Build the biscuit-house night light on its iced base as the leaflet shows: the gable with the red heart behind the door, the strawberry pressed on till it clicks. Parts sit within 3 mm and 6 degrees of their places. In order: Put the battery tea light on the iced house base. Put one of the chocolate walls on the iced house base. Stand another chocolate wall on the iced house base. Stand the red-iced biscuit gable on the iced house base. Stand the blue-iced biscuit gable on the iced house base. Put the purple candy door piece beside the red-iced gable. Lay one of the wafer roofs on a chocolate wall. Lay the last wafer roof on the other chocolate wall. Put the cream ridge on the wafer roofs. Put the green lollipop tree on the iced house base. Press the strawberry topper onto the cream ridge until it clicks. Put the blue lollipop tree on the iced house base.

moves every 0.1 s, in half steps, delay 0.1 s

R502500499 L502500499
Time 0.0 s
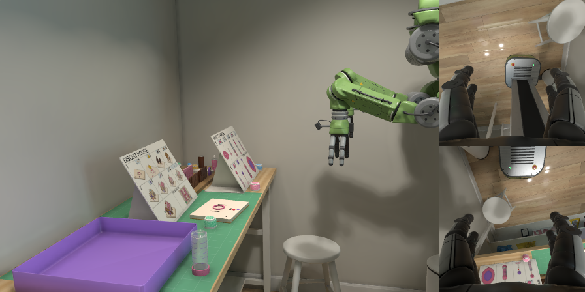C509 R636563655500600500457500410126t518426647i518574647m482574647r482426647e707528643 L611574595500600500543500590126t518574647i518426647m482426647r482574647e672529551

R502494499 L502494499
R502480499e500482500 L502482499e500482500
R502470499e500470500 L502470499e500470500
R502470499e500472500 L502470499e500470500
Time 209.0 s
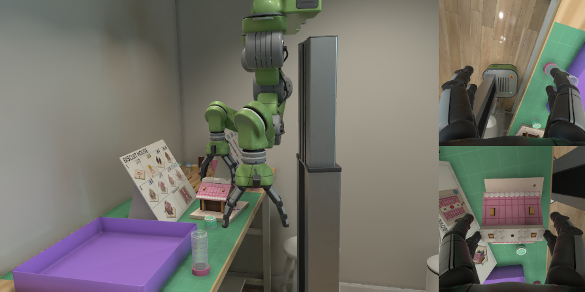C509 R497592609500600500592500461126t518426646i518574646m482566647r482435647e554548656 L520586474500600500400500505126t518574647i518426647m482426647r482574647e537539548

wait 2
Rm500495501r500505501
Rm500500501r500500501
Rt500499500i500501500m500501500r500499500
Rt500498499i500502499m500502500r500499500
Rt500497499i500503499m500502500r500498500
Rt500497499i500503498m500503500r500497500
Rt500492496i500508495m500511496r500488496
Rt500489493i500512492m500516492r500483492
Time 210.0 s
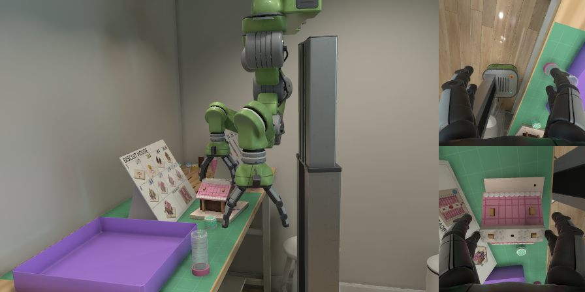C509 R497592608500600500592500461126t518423645i518576645m482570647r482431647e554548656 L520586474500600500400500505126t518574647i518426647m482426647r482574647e537539548

Rt500486489i500517489m500519488r500480488
Rt500485487i500519487m500520487r500479487
Rt500486489i500515490m500518488r500481488
Rt500492493
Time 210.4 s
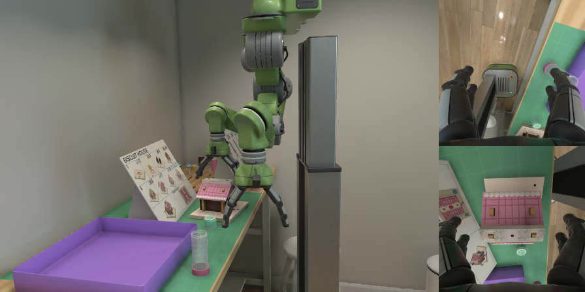C509 R497592608500600500592500461126t518408634i518593634m482590636r482410636e554548656 L520586474500600500400500505126t518574647i518426647m482426647r482574647e537539548

Rt500496497
hold
R501494502t500505504i500493504m500493504r500506504
R501480502t500511509i500487508m500487508r500513508
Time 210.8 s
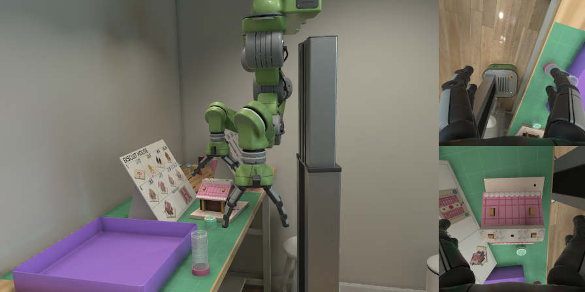C509 R497592608500600500592500461126t518399627i518601629m482600630r482398629e554548656 L520586474500600500400500505126t518574647i518426647m482426647r482574647e537539548

R496466505502504499500t500511509i500487508m500487508
R490454511506512499500t500512509i500488508m500489508r500511507
R479456531512520497500t500512509i500489508m500488508r500510507
R458464558515528498500t500511507i500489507m500488507r500513508
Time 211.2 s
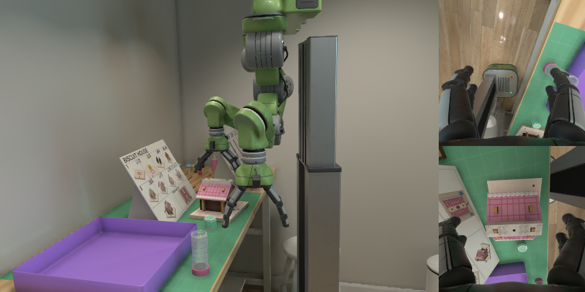C509 R496586610501600502591500458126t518411637i518587638m482586639r482410637e553545655 L520586474500600500400500505126t518574647i518426647m482426647r482574647e537539548

R443474576518530499500t500510506i500488506m500487505r500513508
R438482587519530500500t500510504i500487504m500488503r500512505
R435486590518528503500t500508502i500489502m500490501r500512503
R434490591518526503500t500506501i500490501m500489501r500510501
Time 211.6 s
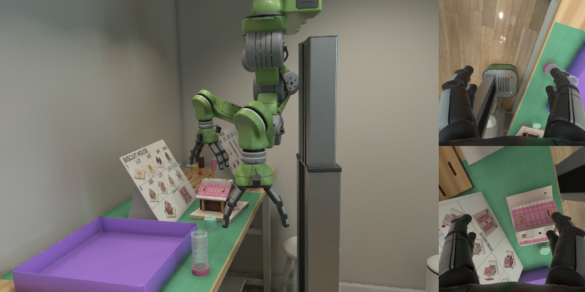C509 R486579624504599513580505440126t518425646i518573646m482571646r482425646e549538650 L520586474500600500400500505126t518574647i518426647m482426647r482574647e537539548

R436492592516524504500t500504500i500488500m500488500r500512500
R437492594515524505500t500505500i500488500m500488500r500511500
R440494597513524506500t500509500i500489500m500489500r500511500
R442498598510524508500t500510500i500488500m500488500r500511500
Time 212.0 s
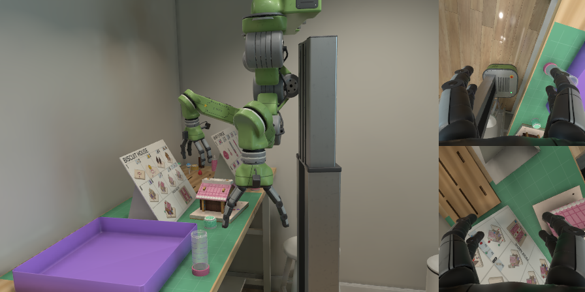C509 R472577644506597523567513427109t518433647i518558647m482557647r482440647e541536646 L520586474500600500400500505126t518574647i518426647m482426647r482574647e537539548

R446500600505524509500t500509500i500488500m500488500r500511500
R452502602502524508500t500509500i500488500m500488500r500511500
R456504606498524508500t500509500i500488500m500488500r500512500
R462508607494524509500t500509500i500488500m500489500r500512500
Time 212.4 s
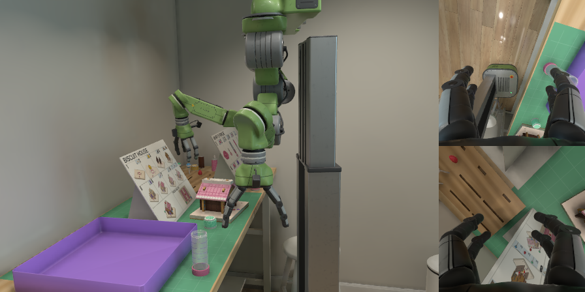C509 R461577665506597525552518416083t518445647i518544647m482543647r482453647e531538647 L520586474500600500400500505126t518574647i518426647m482426647r482574647e537539548

R467506608492526510500t500509500i500495500m500495500r500512500
R474506612492526510500t500510500i500495500m500496500r500505500
R478504614490526511500t500509500i500496500r500505500
R485502614489526509500t500511500i500497500
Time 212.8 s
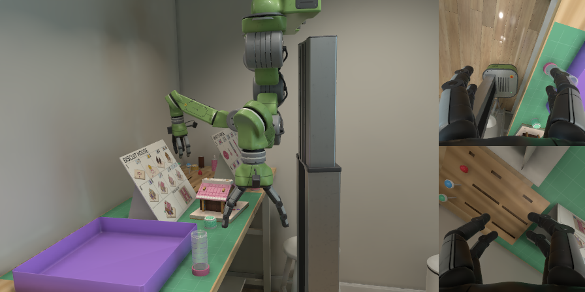C509 R453579688506598517534514407062t518457647i518535647m482534647r482466647e520539654 L519586474500600500400500505126t518574647i518426647m482426647r482574647e537539548

R490500616489526509500t500505499i500491498m500490498r500511498
R495500615490524511500i500499500m500499500r500501500
R497504614490526511500t500504499i500497499m500497499r500503499
R498512613493528511500t500502500i500503501m500504501r500496501
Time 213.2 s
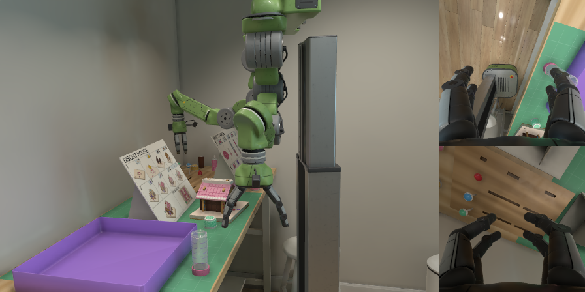C509 R451580712502600507515507401046t518466646i518528646m482528646r482473646e511538667 L519586475500600500400500505126t518574647i518426647m482426647r482574647e537539548

R496522610496530512500 L502500499
R494534606498530513500
R492546596499530514500
R491554582499530514500i500501500
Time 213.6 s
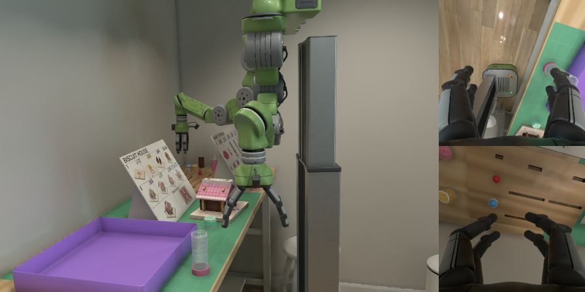C509 R450585735497600502493502400047t518468646i518531647m482531647r482469647e506535681 L519586475500600500400500505126t518574647i518426647m482426647r482574647e537539548

R492550561501526513500
R494538536503518510500
R497522514504510507500
R499508503
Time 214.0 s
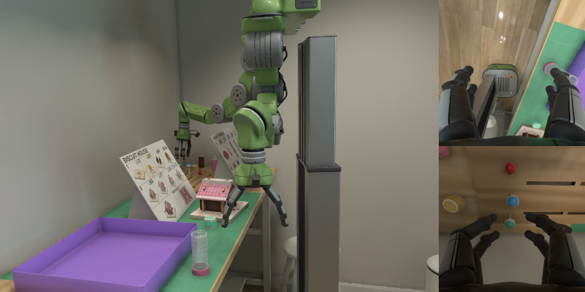C509 R448595749490599502476500403048t518468646i518531647m482531647r482469647e505534689 L519586475500600500400500505126t518574647i518426647m482426647r482574647e537539548

hold
hold
hold
hold
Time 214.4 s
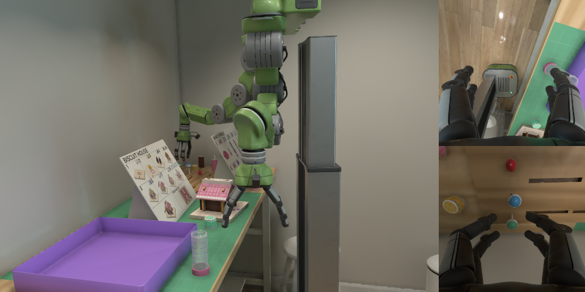C509 R448596750488599504474501403048t518468646i518531647m482531647r482469647e505535689 L519586475500600500400500505126t518574647i518426647m482426647r482574647e537539548

R501498497
hold
R501496497
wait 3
R502508499498500501500t500501500i500499500m500499500r500501500
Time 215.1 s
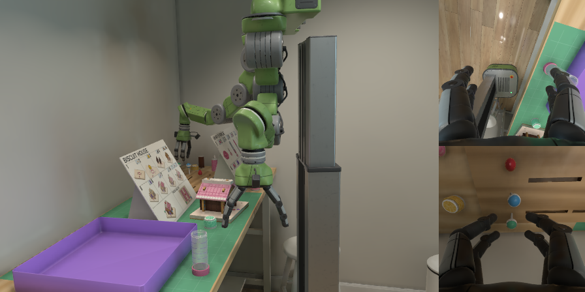C509 R448596750488599504474501403048t518468646i518531647m482531647r482469647e505535689 L519586475500600500400500505126t518574647i518426647m482426647r482574647e537539548

R500520500t500507499i500489498m500489498r500512498
R498532501t500502500i500497500m500498500r500503500
R498538501500502500500t500505499i500493498m500493498r500507498
R497534499t500500501i500503501m500502501r500497501
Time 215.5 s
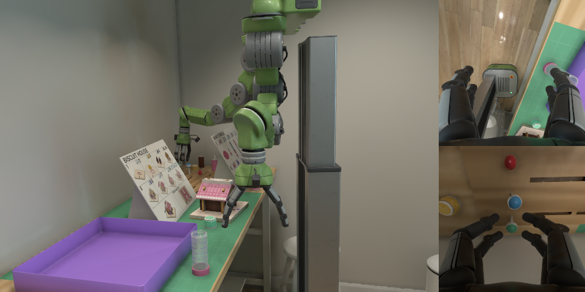C509 R447602750488599503474499403038t518472646i518526646m482526646r482475646e505535690 L519586475500600500400500505126t518574647i518426647m482426647r482574647e537539548

R499522498500500500500
R500510500i500503501m500503501r500496501
R502502499
hold
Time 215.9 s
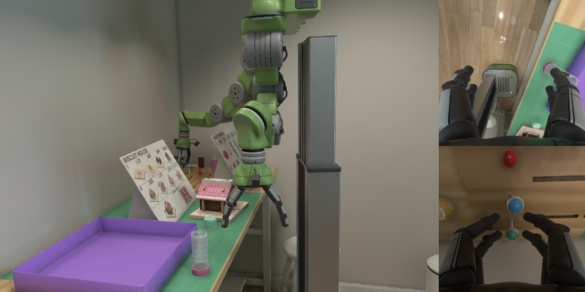C509 R446606750488599502474499404040t518472647i518528647m482527647r482473647e504534691 L519586475500600500400500505126t518574647i518426647m482426647r482574647e537539548

hold
Rm500490500r500508500
Rm500493502r500507502
Rm500493502r500507502
Rm500492501r500508501
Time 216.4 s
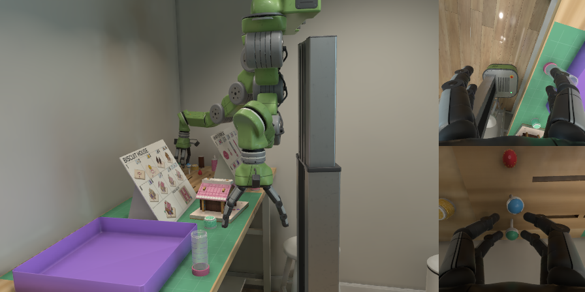C509 R446606750488599503474499404040t518472647i518528647m482522647r482477647e504534691 L519586475500600500400500505126t518574647i518426647m482426647r482574647e537539548

Rm500490499r500510499
Rm500488498r500512498
Rm500488497r500512497
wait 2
R502486499
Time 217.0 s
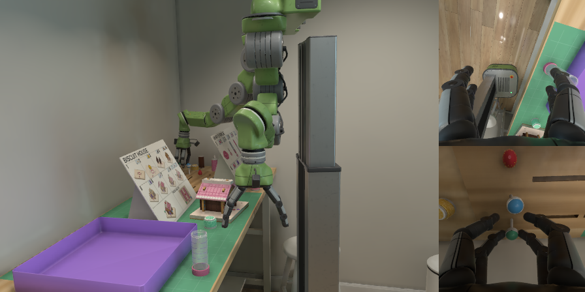C509 R446606750488599503474499404040t518472647i518528647m482518649r482481649e504534691 L519586475500600500400500505126t518574647i518426647m482426647r482574647e537539548

R502472499
R502448499500502500500
R502428496499504498500
R501408495499508498500
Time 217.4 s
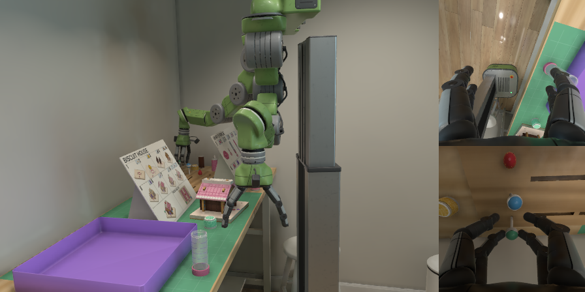C509 R446601750488599503473499404040t518472647i518528647m482518649r482481649e504534690 L519586475500600500400500505126t518574647i518426647m482426647r482574647e537539548

R502398492499510498500
R504394479498512497500
R506398464495512496500
R510410443495514496500
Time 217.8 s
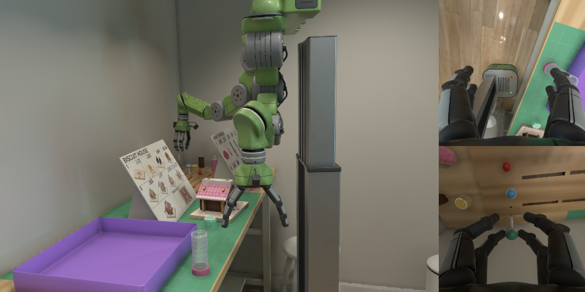C509 R447580748489599503466499406040t518472647i518528647m482518649r482481649e504531689 L519586475500600500400500505126t518574647i518426647m482426647r482574647e537539548

R514424426498514497500
R515444409498514497500
R516462399495512496500
R519478395495512496500
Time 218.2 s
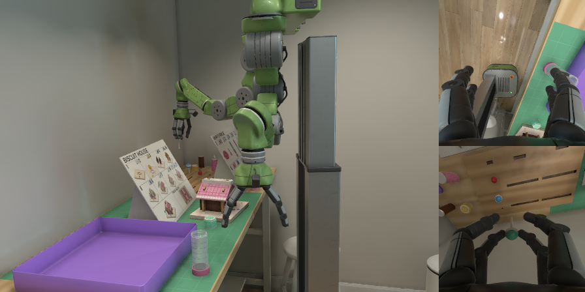C509 R449565734491600503457499410040t518472647i518528647m482518649r482481649e506530681 L519586475500600500400500505126t518574647i518426647m482426647r482574647e537539548

R519490393497512495500
R519496393497510495500
R519498393495510496500
R517498392496510498500
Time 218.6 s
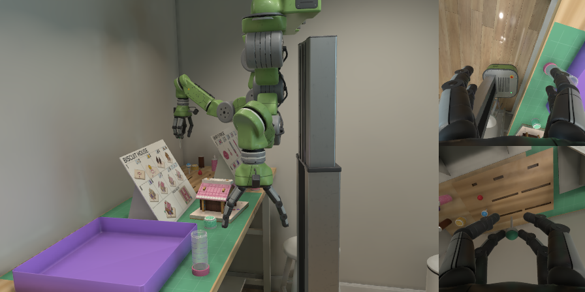C509 R453561711493600503449499414040t518472647i518528647m482518649r482481649e513532668 L519586474500600500400500505126t518574647i518426647m482426647r482574647e537539548

R514498391496510498500
R508498390497512495500
R502498391497514495500
R496498393497514495500e523476465 Le500502500
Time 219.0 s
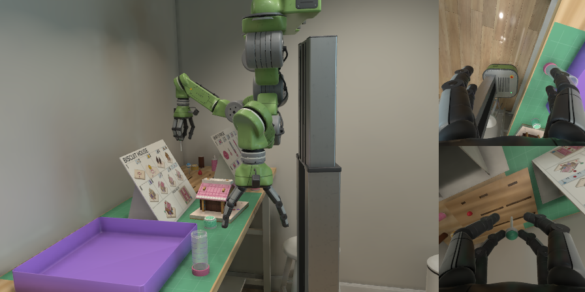C509 R456561688495600502442499418040t518472647i518528647m482518649r482481649e522530656 L519586474500600500400500505126t518574647i518426647m482426647r482574647e537539548

R491498393496514498500e512484474
R490498391496514498500e506492475 Le500504500
R497500394496514498500e505494478 Le500506500
R517498408498512497500e521492480 Le500504500
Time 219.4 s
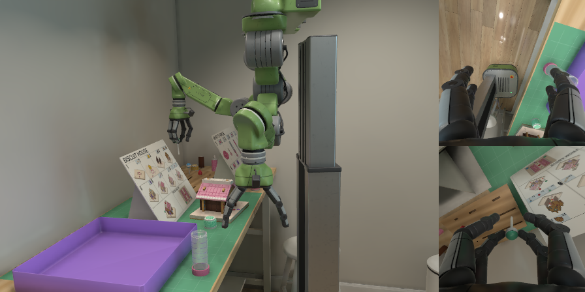C509 R454561665498600502434500425040t518472647i518528647m482518649r482481649e525527650 L519586474500600500400500505126t518574647i518426647m482426647r482574647e537539548

R541502424498510497500
R566512446497508499500
R579528464497504499500
R566550479 Le501492502
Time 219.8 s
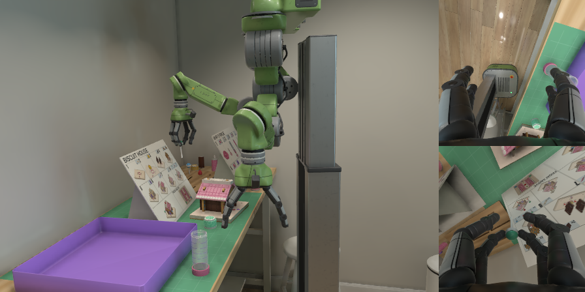C509 R461562649499600501428500430040t518472647i518528647m482518649r482481649e533528646 L519586474500600500400500505126t518574647i518426647m482426647r482574647e537540547

R544566488499502498500e547538500
R520558495e528526500
R506538499499502498500
R500520500
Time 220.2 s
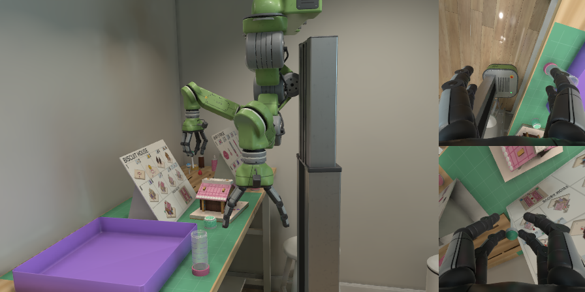C509 R471573645499600501427500431040t518472647i518528647m482518649r482481649e544535646 L520586474500600500400500505126t518574647i518426647m482426647r482574647e537539547

hold
R503500501
hold
B499500501
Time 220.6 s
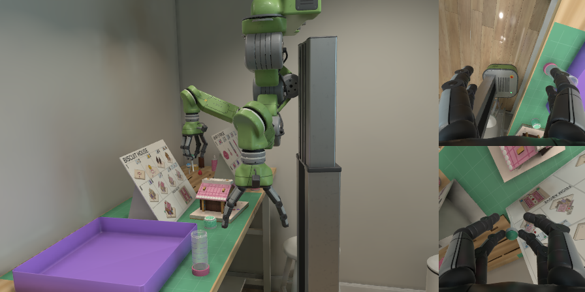C509 R471576645500600500427500432040t518472647i518528647m482518649r482481649e544537646 L519586474500600500400500505126t518574647i518426647m482426647r482574647e537540547

B491504508
B477510521
B464516533
B457518539
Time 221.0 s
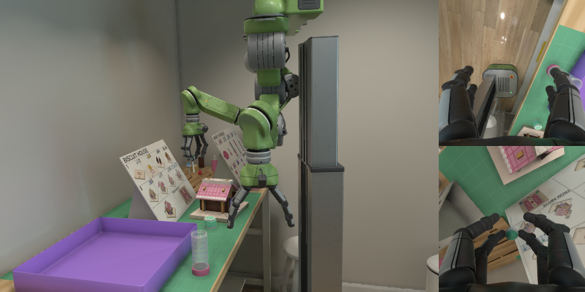C509 R472576642501600500429501430040t518472647i518528647m482518649r482481649e547537644 L525586472501600500400501502126t518574647i518426647m482426647r482574647e542540545

B459517537
B469513527
B485506513
hold
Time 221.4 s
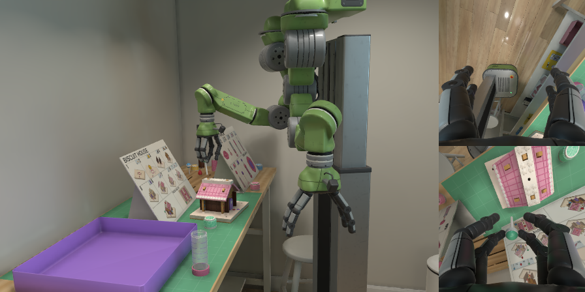C509 R489574623499600501436500423040t518472647i518528647m482518649r482481649e559537635 L559587460499600501400499492126t518574647i518426647m482426647r482574647e564540536

hold
hold
hold
hold
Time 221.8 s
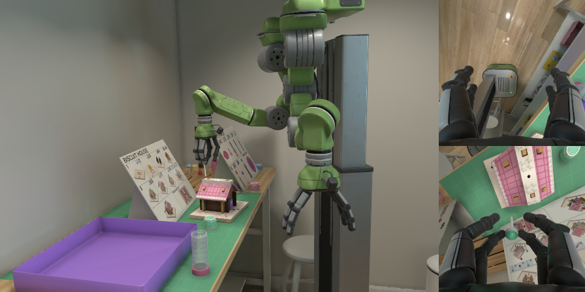C509 R484576625501600500437500423040t518472647i518528647m482518649r482481649e558537634 L555586462500600500400500492126t518574647i518426647m482426647r482574647e565540536

hold
hold
hold
hold
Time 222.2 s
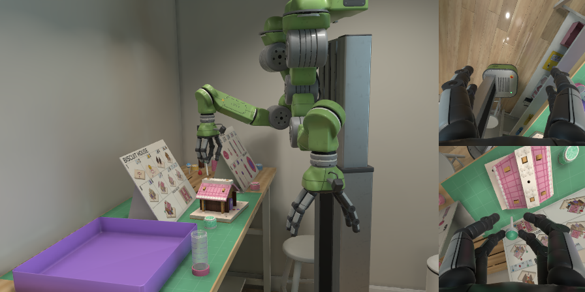C509 R487575623500600501437500422040t518472647i518528647m482518649r482481649e559537634 L558586460499600500400499491126t518574647i518426647m482426647r482574647e565540536

R494490502
R501472497500504500500
R511454480500508500500
R517448460500510500500
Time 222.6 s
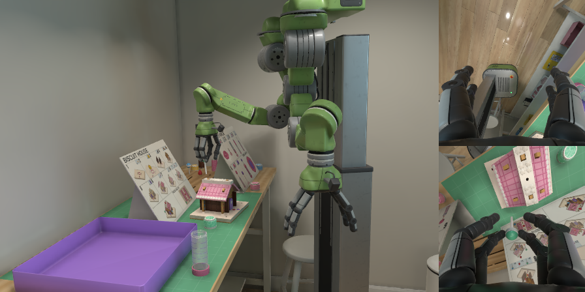C509 R486573624500600500436500423040t518472647i518528647m482518649r482481649e558535634 L557586461500600500400500492126t518574647i518426647m482426647r482574647e565540536

R523468433500512500500
R529498411500514500500
R530520402499512498500
R530534402499512498500e489518496
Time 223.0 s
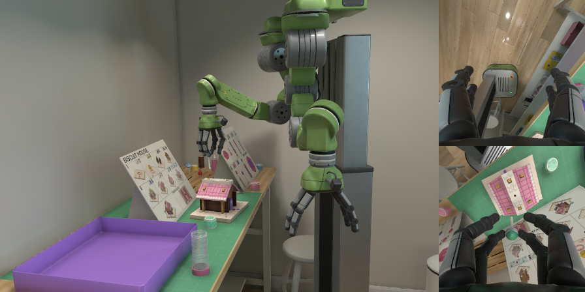C509 R491566610500600501429500429040t518472647i518528647m482518649r482481649e558532634 L558586461500600500400500492126t518574647i518426647m482426647r482574647e565540536

R531540401498512501500e488514492
R533540401498510501500e486516487 Le500500500
R533538401498510501500e481512480
R531536406501508502500
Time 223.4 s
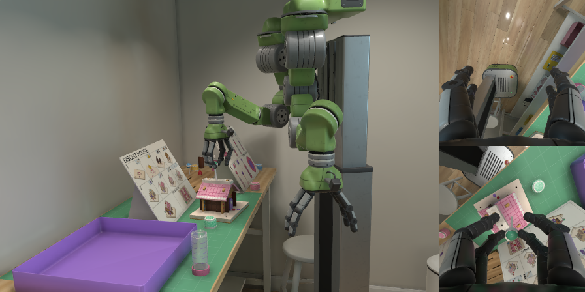C509 R497574589500600502424501435040t518472647i518528647m482518649r482481649e555535633 L557586461500600500400500491126t518574647i518426647m482426647r482574647e565540536

R527536421502506504500
R519540439502506506500
R511560460505506507500e495528485 Le500498500
R508576479506506508500
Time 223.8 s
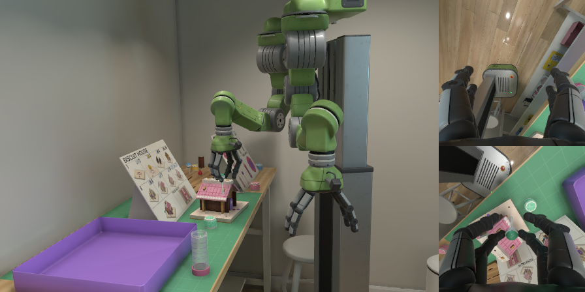C509 R503582572498600505420501439040t518472647i518528647m482518649r482481649e551539627 L557586461500600500400500492126t518574647i518426647m482426647r482574647e565540536

R507574501505504507500
R507558517502502506500
R506540524
R507522525
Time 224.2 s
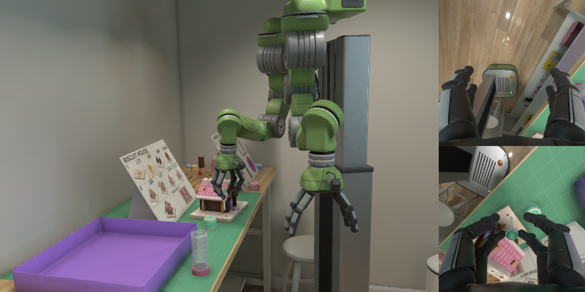C509 R504597570494599510418501442040t518472647i518528647m482518649r482481649e552545627 L557586461500600500400500492126t518574647i518426647m482426647r482574647e565539536

R505510517
hold
hold
hold
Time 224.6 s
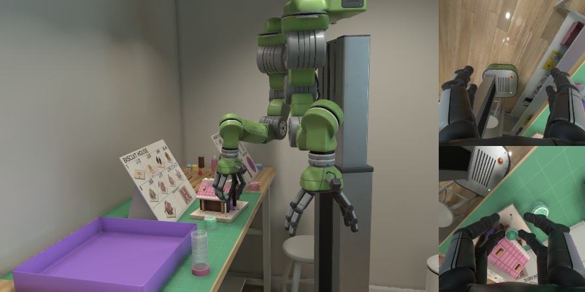C509 R505600574493599510418500442040t518472647i518528647m482518649r482481649e554547630 L557586461500600500400500492126t518574647i518426647m482426647r482574647e565539536

R501504502501500502500
R502510504
R503512503
R503510503
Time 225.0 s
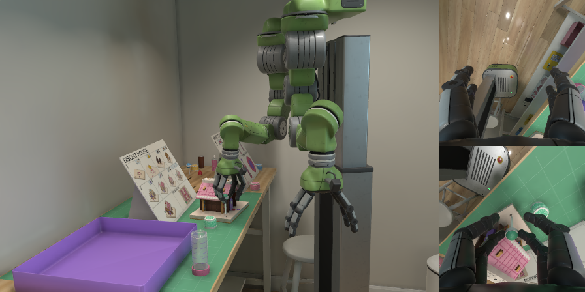C509 R505601574492599510419500442040t518472647i518528647m482518649r482481649e554547630 L557586461500600500400500492126t518574647i518426647m482426647r482574647e565539536

R503506501498500501500
R501502502
hold
hold
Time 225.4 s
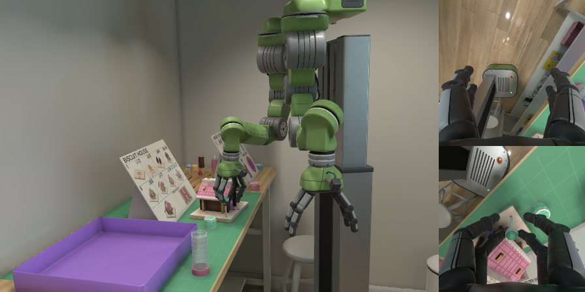C509 R505603574492599510418499442040t518472647i518528647m482518649r482481649e554548630 L557586461500600500400500492126t518574647i518426647m482426647r482574647e565539536

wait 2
R502498504
hold
R502500504
hold
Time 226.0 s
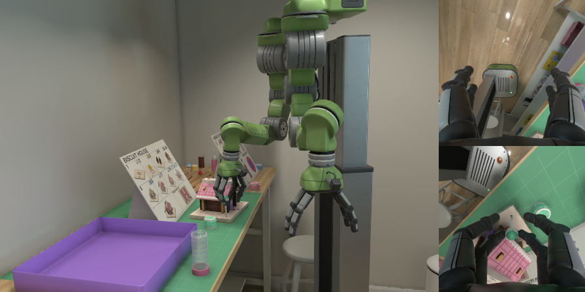C509 R505603574492599510418499442040t518472647i518528647m482518649r482481649e555548631 L557586461500600500400500492126t518574647i518426647m482426647r482574647e565539536

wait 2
R500500500
R502502499
R503506501
R501506502
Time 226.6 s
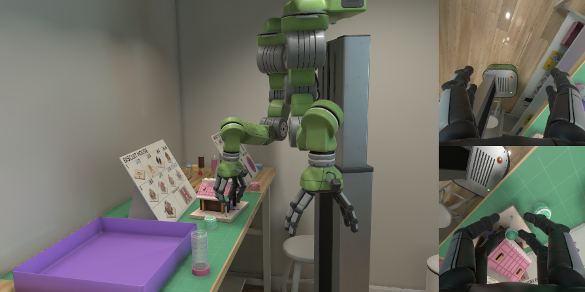C509 R505603574492599510418499442040t518472647i518528647m482518649r482481649e554548631 L557586461500600500400500492126t518574647i518426647m482426647r482574647e565539536

R501506502
R501506502
R501506502
hold
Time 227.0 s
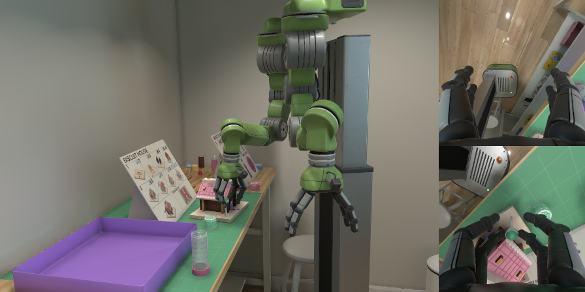C509 R505604574492599510418499442040t518472647i518528647m482518649r482481649e555548631 L557586461500600500400500492126t518574647i518426647m482426647r482574647e565539536

hold
hold
R501502502
R503506501
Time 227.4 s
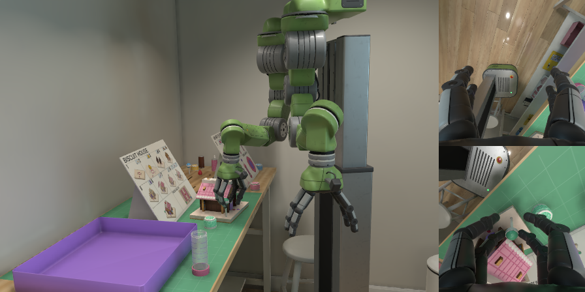C509 R505605574492599510418499442040t518472647i518528647m482518650r482481649e555548631 L557586461500600500400500492126t518574647i518426647m482426647r482574647e565539536

R503508501
R501508502
hold
hold
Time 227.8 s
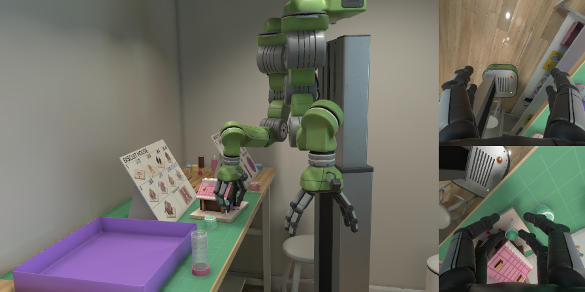C509 R505607574492599510418499442040t518472647i518528647m482518650r482481649e555549631 L557586461500600500400500492126t518574647i518426647m482426647r482574647e565539536

hold
Rm500494499r500506499
Rm500499500r500501500
Rt500499500i500501500m500501500r500499500
Rt500498500i500502500m500502499r500498499
Rt500497500i500503500m500502499r500498499
Rt500496500i500504500m500503500r500497500
Rm500505499r500495499
Rt500499500i500501500m500508498r500492498
R501498502t500502500i500499500r500494498
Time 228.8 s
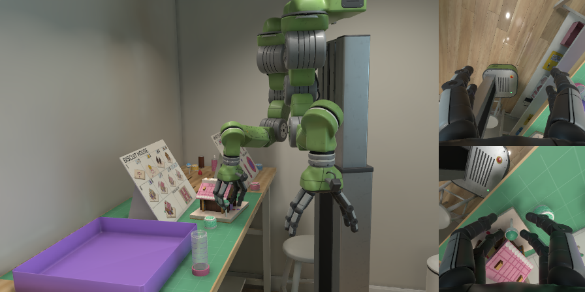C509 R505607574492599510418499442048t518468647i518532647m482523649r482476649e555549631 L557586461500600500400500492126t518574647i518426647m482426647r482574647e565539536

R501486502t500504500i500497500r500497499
R501470502i500496500m500501499
R496444506499496498500i500497500
R487424516498492494500
